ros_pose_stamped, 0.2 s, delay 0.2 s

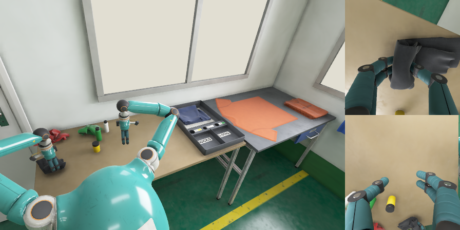R 370 -241 952, -1 0 -100, -89 46 1, 59, tips 0 -39 145, 12 37 147, -12 38 147. L 496 154 840, -1 0 -100, 99 10 -1, 24, tips 0 20 145, 12 -20 146, -12 -21 147. Base. Camera -448 132 1727, 62 -56 -55, -63 -77 8
right_pose: {position: {x: 0.3704, y: -0.2412, z: 0.9521}, orientation: {x: 0.517, y: -0.856, z: -0.003, w: 0.002}}
right_gripper: {position: 0.0594}
right_thumb: {thumb_x: 0.0000, thumb_y: -0.0387, thumb_z: 0.1452}
right_index: {index_x: 0.0115, index_y: 0.0375, index_z: 0.1469}
right_middle: {middle_x: -0.0115, middle_y: 0.0381, middle_z: 0.1469}
left_pose: {position: {x: 0.4957, y: 0.1542, z: 0.8400}, orientation: {x: -0.670, y: -0.743, z: 0.003, w: 0.003}}
left_gripper: {position: 0.0238}
left_thumb: {thumb_x: 0.0000, thumb_y: 0.0202, thumb_z: 0.1452}
left_index: {index_x: 0.0115, index_y: -0.0203, index_z: 0.1464}
left_middle: {middle_x: -0.0115, middle_y: -0.0211, middle_z: 0.1472}
base: {forward: 0.0000, left: 0.0000, turn_left: 0.000}

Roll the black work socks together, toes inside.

right_pose: {position: {x: 0.3704, y: -0.2412, z: 0.9522}, orientation: {x: 0.517, y: -0.856, z: -0.003, w: 0.002}}
right_gripper: {position: 0.0600}
right_thumb: {thumb_x: 0.0000, thumb_y: -0.0390, thumb_z: 0.1453}
right_index: {index_x: 0.0115, index_y: 0.0378, index_z: 0.1469}
right_middle: {middle_x: -0.0115, middle_y: 0.0384, middle_z: 0.1469}
left_pose: {position: {x: 0.4969, y: 0.1559, z: 0.8445}, orientation: {x: -0.665, y: -0.737, z: 0.094, w: 0.083}}
left_gripper: {position: 0.0222}
left_thumb: {thumb_x: 0.0000, thumb_y: 0.0200, thumb_z: 0.1448}
left_index: {index_x: 0.0115, index_y: -0.0189, index_z: 0.1464}
left_middle: {middle_x: -0.0115, middle_y: -0.0203, middle_z: 0.1462}
base: {forward: 0.0001, left: 0.0000, turn_left: 0.000}
